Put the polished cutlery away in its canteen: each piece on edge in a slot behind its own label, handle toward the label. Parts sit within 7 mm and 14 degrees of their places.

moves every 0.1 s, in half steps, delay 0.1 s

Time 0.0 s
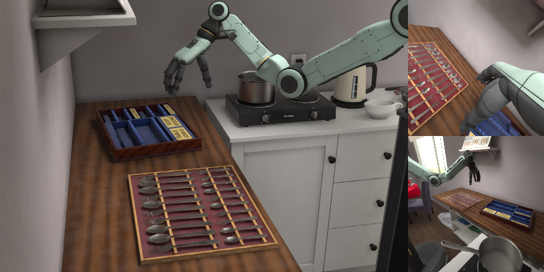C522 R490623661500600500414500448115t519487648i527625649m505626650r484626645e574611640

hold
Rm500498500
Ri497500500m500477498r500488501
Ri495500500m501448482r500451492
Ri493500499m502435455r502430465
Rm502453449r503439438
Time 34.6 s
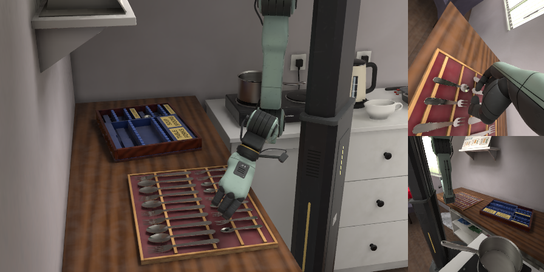C522 R521683556466592518482513402006t523539629i524574631m508553589r486549580e557652654

R541518497490452475500
R526528519491458476500
R515534525493468481500
R506522516496484489500
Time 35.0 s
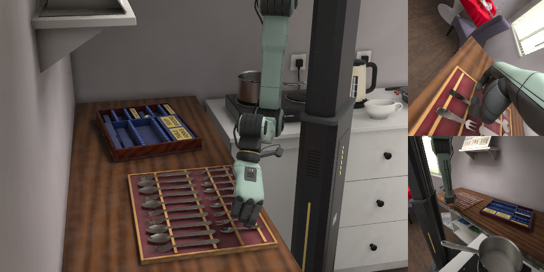C522 R530688555479598504516508402006t523539629i524574631m508553589r486549580e557653661

R500506504
hold
hold
R496512505500498500500
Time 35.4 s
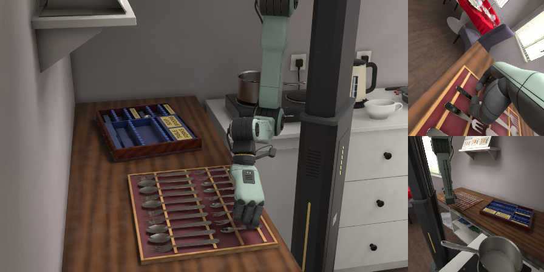C522 R530690556482598502520506402006t523539629i524574631m508553589r486549580e557653662

R495526506
R496528503t500503499i500497499m500500499r500500499
R499520502t500501500i500498500m500500501r500500501
R500514500t500501499i500499499m499500500r501500500
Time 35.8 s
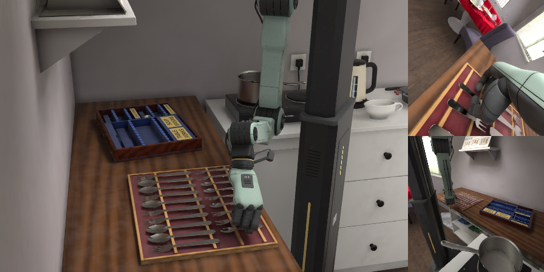C522 R529695557482598502521506402004t523540628i524573630m508553589r486549579e557653663

R500512500t500503499i500497499m500500497r500500498
Rt500499500i500499500m499500500r500499500
Rt500501500i500498500m500500499r500500499
R500500500t500501500i500498500m500500497r500500497
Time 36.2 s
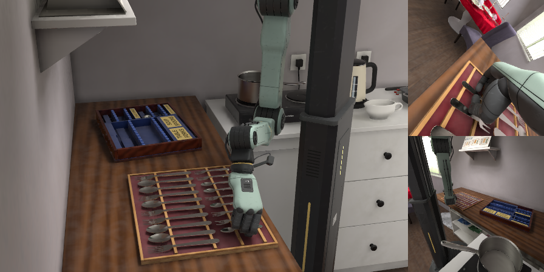C522 R529697557482598502521506402002t523541628i524571630m508552588r487548579e557654663

Rt500503499i500497499
Rt500502501i500498501m500500503r500500502
Rt500500501
Rt500501500i500499500m500500503r500500503
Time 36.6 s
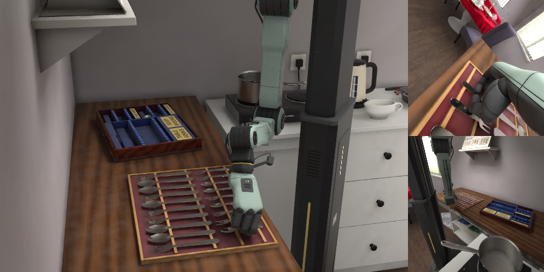C522 R529697557482598502521506402000t523542629i524569631m508552589r487548579e557654663

Rt500503498i500498498m500500497r500501497
Rr500500496
Rt500504499i500497499m500500496
Rm500500496r500500497
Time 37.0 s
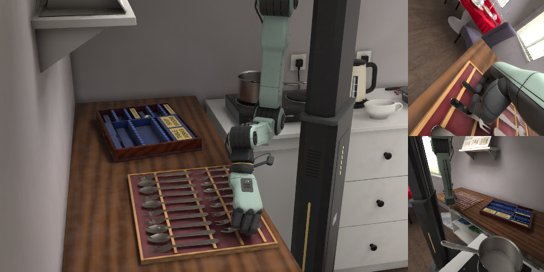C522 R529697557482598502521506402000t522543628i525569630m508552586r487549576e557654663

Rm500500496r500500497
Ri501497499m500500496r500500497
Rm500500496r500501497
R500498500r500501497
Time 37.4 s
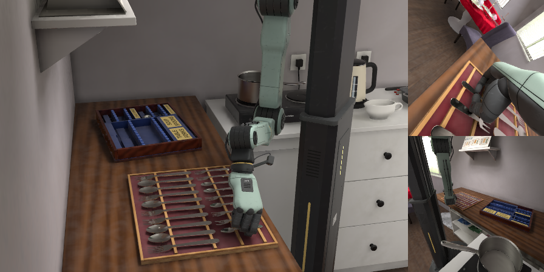C522 R529697557482598502521506402000t522544628i525568630m508552580r487549572e557654663

R500496500m500501497
R500496500i500496499r500501498
R500494500
R500492500
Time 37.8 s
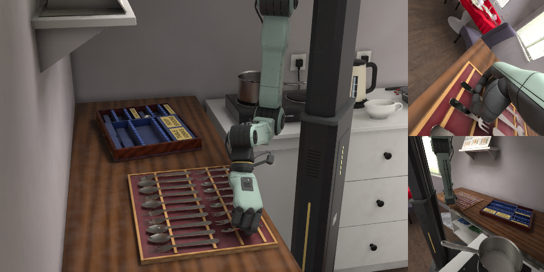C522 R529696557482598502521506402000t522544628i525567630m508553578r487550569e557654663

R499490497t501504498
R496486485502512505500
R492476470503524512500
R485456462503536517500
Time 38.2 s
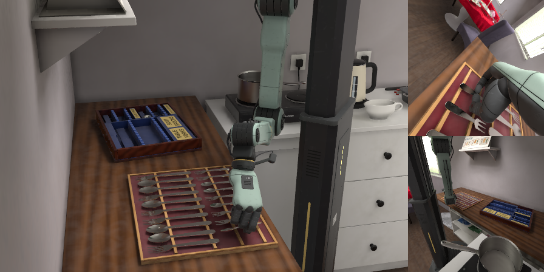C522 R529693555479598504514508401000t522544628i525566630m508553578r487550569e557653662

R475438468506542520500
R460442510506538520500
R447454555505534518500
R441474583507536517500
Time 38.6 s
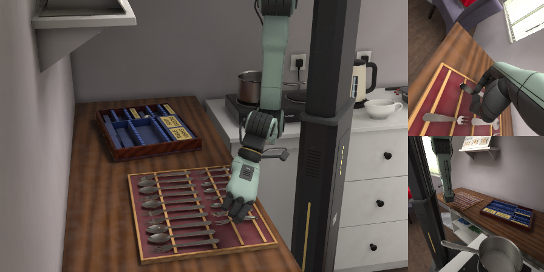C522 R519680556467593517481511402000t522544628i525566630m508553577r487550569e557652655

R439488591509538518500
R437498590511538519500
R436500589514538518500
R434500588513534515500
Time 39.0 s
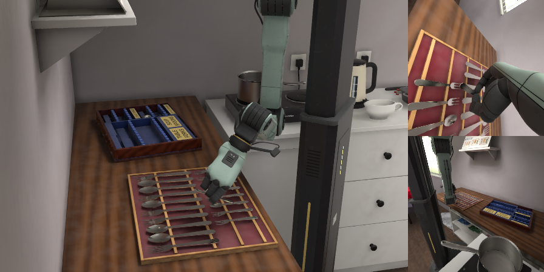C522 R505678576463587533452513413000t522544628i525566630m508553577r487550569e558653662

R433500590512526512500
R434498593511522510500
R435498591510520507500
R433500590510520507500
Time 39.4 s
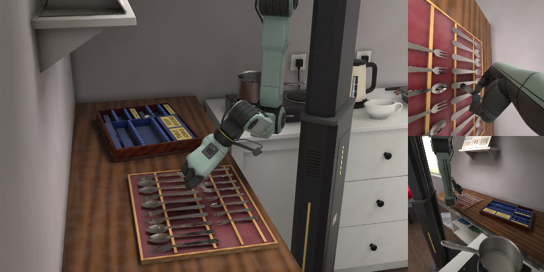C522 R491677596465582546436515425000t522544628i525566630m508553577r487550569e559654668

R433500590512520508500
R437500592510518507500
R438500592510516507500
R439500595511516505500
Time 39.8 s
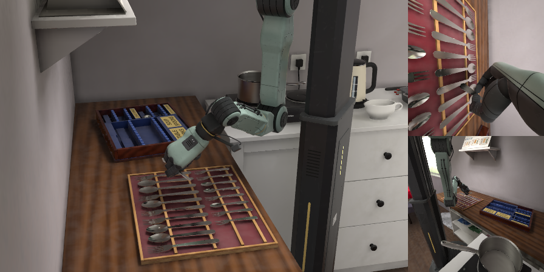C522 R476677616469577556425516436000t522544628i525566630m508553577r487550569e561654672

R439500595509516504500
R445500598509512504500
R450500600507508503500
R461500601
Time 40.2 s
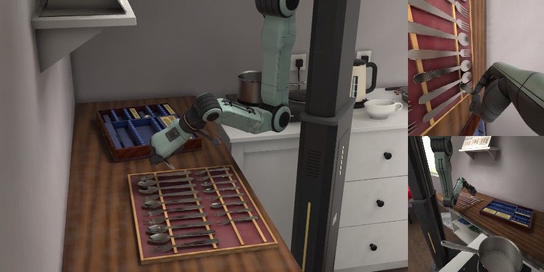C522 R464677638473573563419518445000t522544628i525566630m508553577r487550569e563654674

R470500601502498501500
R478498593499494502500
R484500585497490501500
R488500581498488499500
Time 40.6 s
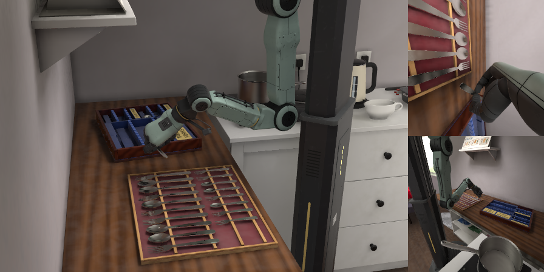C522 R459676658471574561421517441000t522544628i525566630m508553577r487550569e571653676

R490500577498490499500
R492500574496490498500
R493500572496490498500
R492498572496490498500
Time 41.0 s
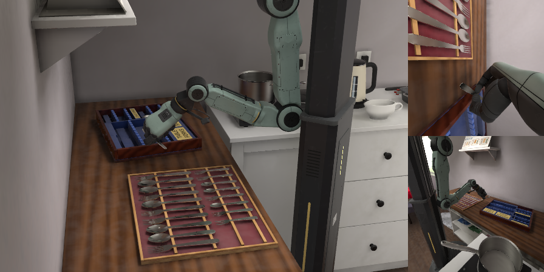C522 R456677675467576556426516435000t522544628i525566630m508553577r487550569e575653673

R495498571496490498500
R495498571496490498500t502505498
R493500574496488498500
R493500576497488496500
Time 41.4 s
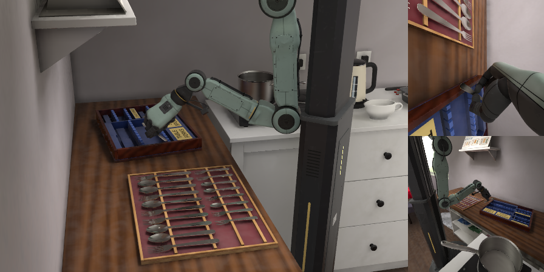C522 R455676691463579550433515428000t523544629i525566630m508553577r487550569e572653669

R494500577497488496500
R494500583495486496500
R493500590496484494500
R489500597496484494500
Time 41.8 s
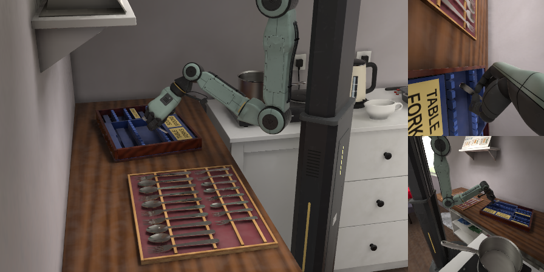C522 R453676709460581543442514420000t523544629i525566630m508553577r487550569e559654672

R488500605494482493500
R488498609493478492500
R487498611494478490500
R490500610494478490500
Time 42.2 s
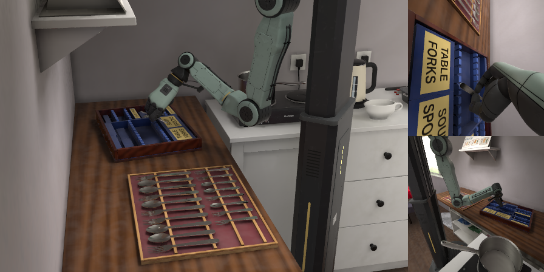C522 R451677733459585532457512411000t523544629i525566630m508553577r487550569e542651689

R496500607494476490500
R497498600496476489500
R494498592496476489500
R490498582495478491500
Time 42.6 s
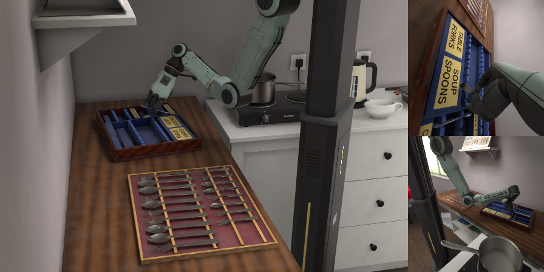C522 R449677755460589519476510404000t523544629i525566630m508553577r487550569e528641710

R492498554498486495500
R497498521
hold
R502498496
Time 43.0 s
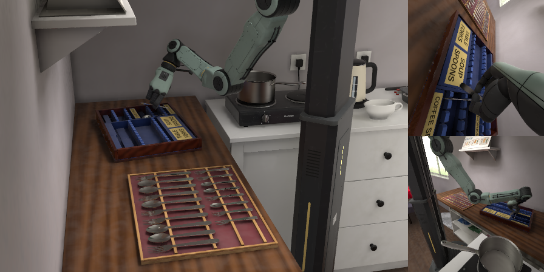C522 R448677762461591515482509402000t523544629i525566630m508553577r487550569e524635718

hold
hold
hold
R500502500
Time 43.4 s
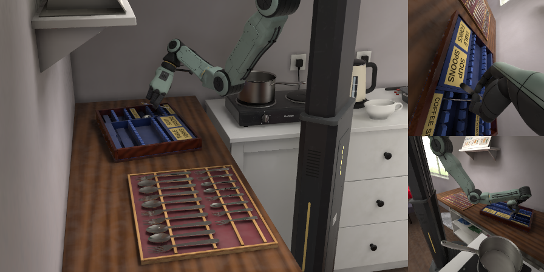C522 R449677762461591516482510402000t523544629i525566630m508553577r487550569e524636717

hold
hold
hold
R493502523500492496500
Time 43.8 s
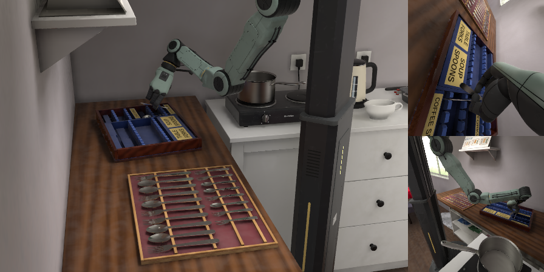C522 R449677762461591516482510402000t523544629i525566630m508553577r487550569e524636717

R489504546497484492500
R488504554497482492500
R493510539498480490500
R499516517497476488500
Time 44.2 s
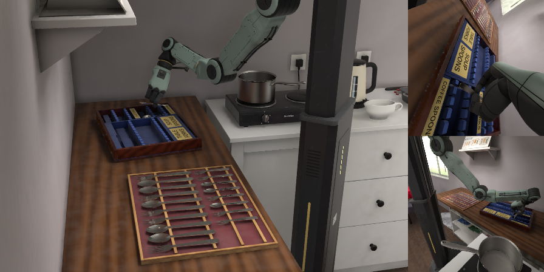C522 R446679772465593509496508400000t523544629i525566630m508553577r487550569e516623729

R503520504497472488500
R502514501500480491500
R500504500
hold
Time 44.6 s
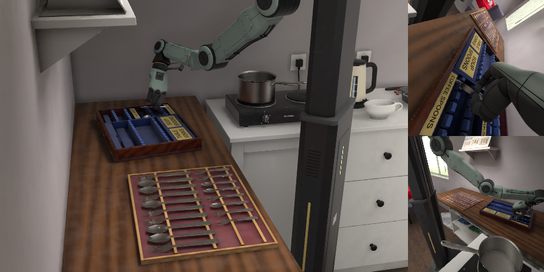C522 R447682772470595503511507401000t523544629i525566630m508553577r487550569e510615734

hold
hold
hold
hold
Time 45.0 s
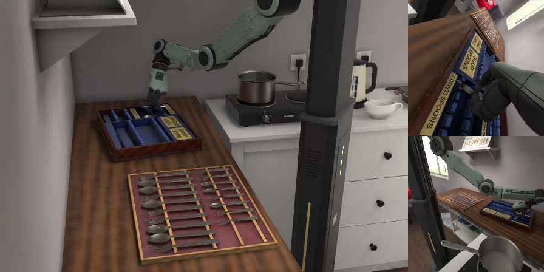C522 R447682772470595503511507401000t523544629i525566630m508553577r487550569e510615733

R501498498
hold
hold
hold
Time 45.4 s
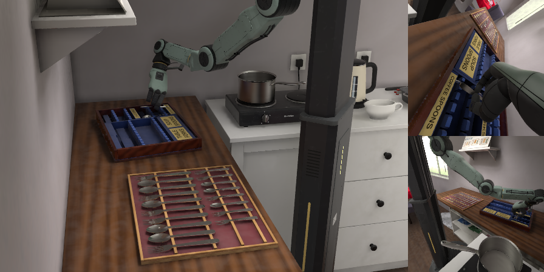C522 R447682772470595504511507401000t523544629i525566630m508553577r487550569e510616733

R500510500
R500522500
R500526500
R500522500t500504498i500499500
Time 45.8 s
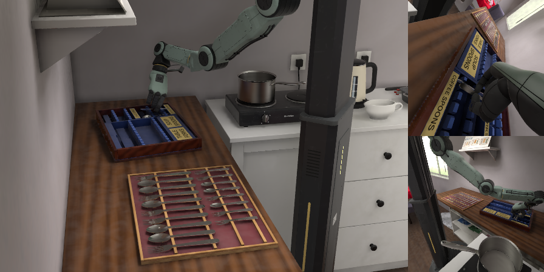C522 R447686771470595503511507401000t523544629i525566630m508553577r487550569e510615734

R500518500t500501499
R500512500t500499500i500501500
hold
Rt501499500
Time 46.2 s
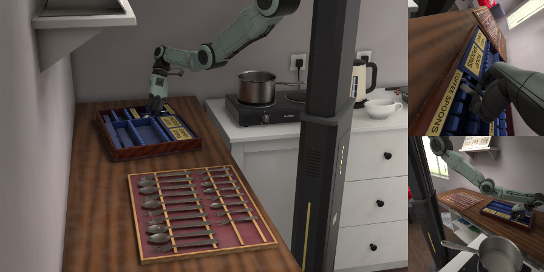C522 R447688772470595503511507401000t523544629i525567630m508553577r487550569e509614734

R499500502t500498500i500502500
Rt500496500i499503500
R499500502t500497500
R498500504i500503500m500500501r500500501
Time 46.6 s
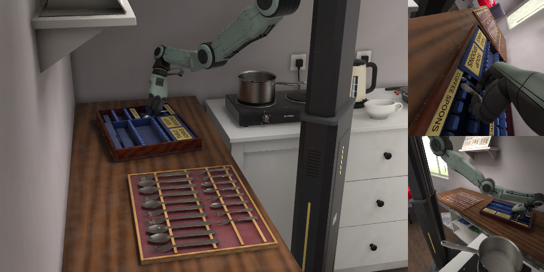C522 R447688772470595503511507401002t523540629i524570630m508553577r487550569e509614735

R497498505i500502500m500499506r500499505
R497496505t499500500m500499508r500499507
R499496506r500499506
R499494506m500500504r500499503
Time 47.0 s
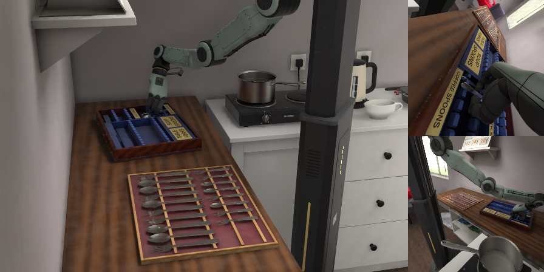C522 R447688773470595503511507401003t523540629i524572630m508552585r487549576e508612736

R498488504m500500503r500499503
R499484502m500500503
R500488500m500500503r500500502
hold
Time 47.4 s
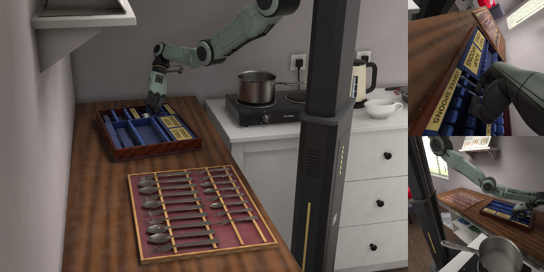C522 R446685774470595504511507401003t522540629i524572630m508552588r487548579e508611736

Rr500500501
hold
R499498502500502500500
R497490501501512503500
R498480499503520508500
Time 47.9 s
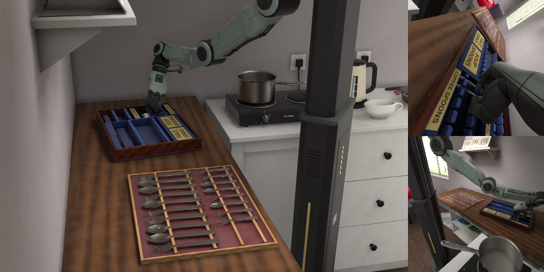C522 R446684774470595504509507401003t522540629i524572630m508552589r487548579e510613735

R499476497503524512500
R502478490501522512500
R507486470500518509500
R511492454501514507500
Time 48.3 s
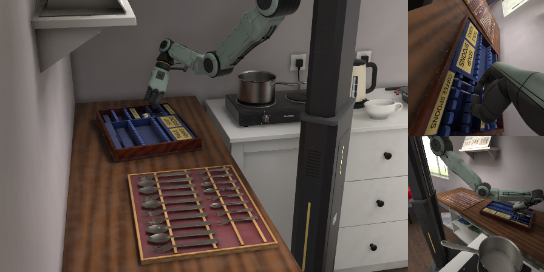C522 R446680773464593511491509401003t522540629i524572630m508552589r487548579e518626727

R513492449502512505500
R514492442504514506500
R512494433503518508500
R511496426503520508500i500501501
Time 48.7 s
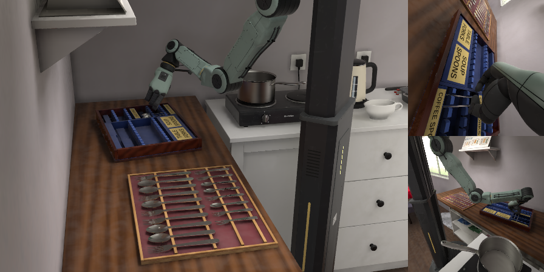C522 R449678761461590518480511403003t522540629i524572630m508552589r487548579e526639713

R507494415503520508500
R503494406505524509500
R504494398506524510500
R509494392506524510500
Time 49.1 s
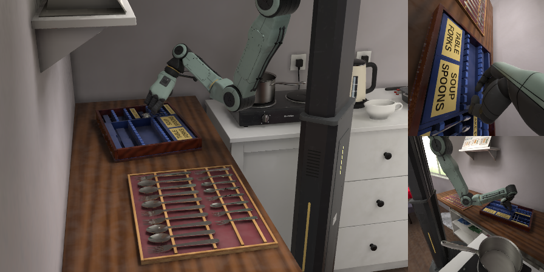C522 R450676742460587528462512408003t522540629i524573631m508552589r487548579e538649694

R513494389505524509500
R513494389506522507500
R511496392506520507500
R510496399506518507500
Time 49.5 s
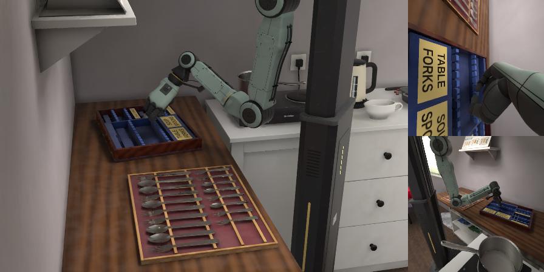C522 R453674718461583540445514418003t522540629i524573631m508552589r487548579e555654675

R510496405506516507500
R508498413505514504500
R507498419505512504500
R506498423505512504500
